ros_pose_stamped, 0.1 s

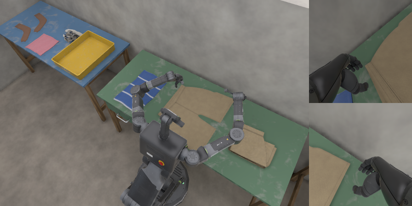R 728 -256 917, -1 0 -100, 100 -5 -1, 50, tips 15 15 124, 21 79 126, 4 80 125, -12 80 122, -27 82 109. L 621 236 911, -1 0 -100, -100 2 1, 49, tips 15 -15 124, 21 -79 126, 4 -79 125, -12 -80 122, -28 -82 109. Base. Camera -432 -373 2458, 42 36 -83, 59 -81 -6
right_pose: {position: {x: 0.7281, y: -0.2556, z: 0.9167}, orientation: {x: -0.726, y: -0.688, z: 0.003, w: 0.004}}
right_gripper: {position: 0.0495}
right_thumb: {thumb_x: 0.0153, thumb_y: 0.0148, thumb_z: 0.1244}
right_index: {index_x: 0.0210, index_y: 0.0792, index_z: 0.1256}
right_middle: {middle_x: 0.0041, middle_y: 0.0795, middle_z: 0.1254}
right_ring: {ring_x: -0.0124, ring_y: 0.0802, ring_z: 0.1217}
right_little: {little_x: -0.0273, little_y: 0.0823, little_z: 0.1091}
left_pose: {position: {x: 0.6214, y: 0.2364, z: 0.9114}, orientation: {x: 0.699, y: -0.715, z: -0.005, w: 0.004}}
left_gripper: {position: 0.0494}
left_thumb: {thumb_x: 0.0155, thumb_y: -0.0148, thumb_z: 0.1244}
left_index: {index_x: 0.0209, index_y: -0.0792, index_z: 0.1256}
left_middle: {middle_x: 0.0041, middle_y: -0.0793, middle_z: 0.1254}
left_ring: {ring_x: -0.0124, ring_y: -0.0801, ring_z: 0.1216}
left_little: {little_x: -0.0275, little_y: -0.0817, little_z: 0.1095}
base: {forward: 0.0000, left: 0.0000, turn_left: 0.000}

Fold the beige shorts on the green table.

right_pose: {position: {x: 0.7526, y: -0.2269, z: 0.9043}, orientation: {x: -0.714, y: -0.700, z: -0.001, w: 0.000}}
right_thumb: {thumb_x: 0.0152, thumb_y: 0.0141, thumb_z: 0.1244}
right_middle: {middle_x: 0.0040, middle_y: 0.0794, middle_z: 0.1254}
right_ring: {ring_x: -0.0125, ring_y: 0.0800, ring_z: 0.1217}
right_little: {little_x: -0.0275, little_y: 0.0827, little_z: 0.1090}
left_pose: {position: {x: 0.6419, y: 0.2294, z: 0.9002}, orientation: {x: 0.702, y: -0.712, z: 0.000, w: 0.000}}
left_gripper: {position: 0.0493}
left_thumb: {thumb_x: 0.0154, thumb_y: -0.0141, thumb_z: 0.1244}
left_middle: {middle_x: 0.0041, middle_y: -0.0799, middle_z: 0.1253}
left_ring: {ring_x: -0.0124, ring_y: -0.0799, ring_z: 0.1216}
left_little: {little_x: -0.0273, little_y: -0.0822, little_z: 0.1094}
base: {forward: -0.0001, left: 0.0002, turn_left: 0.000}
